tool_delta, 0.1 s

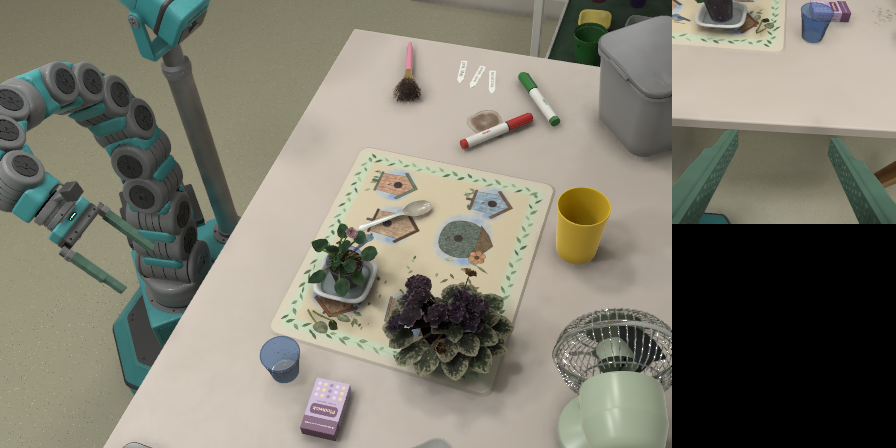R -464 1051 826, 70 64 -31, -41 0 -91, 80. Camera 1894, -9 76 64, 99 11 0

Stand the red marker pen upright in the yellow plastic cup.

R516499486500500500500
